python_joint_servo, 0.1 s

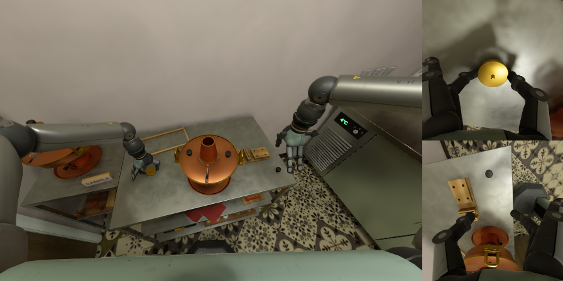R joints 119 53 -130 107 -68 12 -46, 508 -334 213, 1 2 -100, -99 -11 -1, 66, tips 0 -43 145, 23 100 132, 0 41 146, -23 102 130. L joints 89 43 -126 86 -54 2 -115, 536 330 20, 0 0 -100, 37 -93 0, 51, tips 0 36 145, 23 -94 136, 0 -33 146, -23 -94 136. Torso joints 805. Base. Head -1 49. Camera 134 -2 729, 66 -2 -75, -2 -100 0
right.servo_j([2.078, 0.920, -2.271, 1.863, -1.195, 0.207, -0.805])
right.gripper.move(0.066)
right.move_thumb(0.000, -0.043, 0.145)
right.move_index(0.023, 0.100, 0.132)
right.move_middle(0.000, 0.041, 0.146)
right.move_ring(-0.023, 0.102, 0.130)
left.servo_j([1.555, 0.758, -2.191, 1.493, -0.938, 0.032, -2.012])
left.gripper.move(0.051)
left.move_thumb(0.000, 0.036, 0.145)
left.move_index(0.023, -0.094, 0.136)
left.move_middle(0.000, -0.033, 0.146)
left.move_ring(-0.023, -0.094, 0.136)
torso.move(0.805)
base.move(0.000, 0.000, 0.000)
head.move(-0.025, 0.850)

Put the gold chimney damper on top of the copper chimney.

right.move_index(0.023, 0.103, 0.128)
right.move_middle(0.000, 0.041, 0.147)
right.move_ring(-0.023, 0.102, 0.129)
left.servo_j([1.555, 0.757, -2.191, 1.492, -0.939, 0.032, -2.012])
left.gripper.move(0.036)
left.move_thumb(0.000, 0.024, 0.143)
left.move_index(0.023, -0.089, 0.140)
left.move_middle(0.000, -0.015, 0.143)
left.move_ring(-0.023, -0.087, 0.141)
head.move(-0.022, 0.850)
